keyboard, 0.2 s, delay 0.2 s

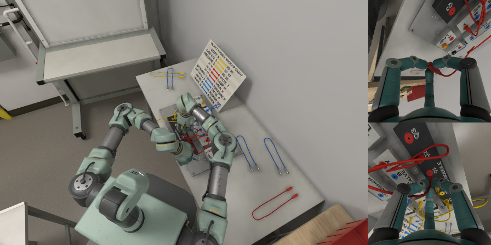R 11 945 612, 0 100 0, -83 0 56, 6, tips 0 -10 147, 10 6 147, -10 5 147. L 45 884 408, 48 87 11, -10 -7 99, 11, tips 0 16 132, 11 -6 131, -10 -6 131. Base. Camera 1044, 0 82 57, 100 0 0

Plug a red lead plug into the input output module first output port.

R> f5 s1 k1 l2 x3 L> x11
